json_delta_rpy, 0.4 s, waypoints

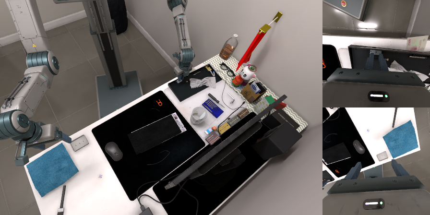R 693 -210 1051, 0 11 -99, 1 -99 -11, 90. L 319 443 795, 0 0 -100, -33 94 0, 14. Camera 952 102 1720, -43 16 -89, 23 97 6

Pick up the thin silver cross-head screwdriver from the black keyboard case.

{"right": {"position": {"x": -66.5, "y": 55.1, "z": -59.3}, "rotation": {"roll": 12.6, "pitch": 0.9, "yaw": 0.7}, "grip": 0.72}, "left": {"position": {"x": -8.3, "y": 22.6, "z": 16.8}, "rotation": {"roll": -0.1, "pitch": 0.1, "yaw": 13.9}}}
